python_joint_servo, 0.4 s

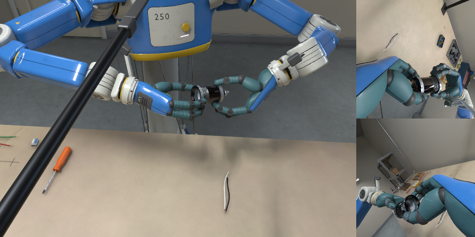R joints 50 75 -51 120 117 -13 51, 532 -51 269, -16 96 -22, 99 15 -4, 43, tips 15 17 124, 21 75 126, 4 75 125. L joints 53 52 -37 101 116 -65 101, 528 10 256, -37 -93 3, -41 19 89, 38, tips 14 -19 124, 21 -71 125, 4 -73 125. Torso joints 646. Base. Camera 1058 -235 742, -69 19 -70, 27 96 0
right.servo_j([0.881, 1.303, -0.883, 2.089, 2.039, -0.226, 0.894])
right.gripper.move(0.043)
right.move_thumb(0.015, 0.017, 0.124)
right.move_index(0.021, 0.075, 0.126)
right.move_middle(0.004, 0.075, 0.125)
left.servo_j([0.919, 0.911, -0.640, 1.756, 2.027, -1.141, 1.768])
left.gripper.move(0.038)
left.move_thumb(0.014, -0.019, 0.124)
left.move_index(0.021, -0.071, 0.125)
left.move_middle(0.004, -0.073, 0.125)
torso.move(0.646)
base.move(0.000, 0.000, 0.000)

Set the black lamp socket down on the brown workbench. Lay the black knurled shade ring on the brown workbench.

right.servo_j([0.434, 0.690, -0.263, 1.878, 2.200, -0.657, -0.234])
right.gripper.move(0.028)
right.move_thumb(0.016, 0.030, 0.122)
right.move_index(0.020, 0.063, 0.124)
right.move_middle(0.004, 0.071, 0.124)
left.servo_j([0.939, 0.821, -0.656, 1.572, 2.235, -1.318, 1.834])
left.gripper.move(0.023)
left.move_thumb(0.017, -0.048, 0.116)
left.move_index(0.020, -0.054, 0.121)
left.move_middle(0.005, -0.061, 0.122)
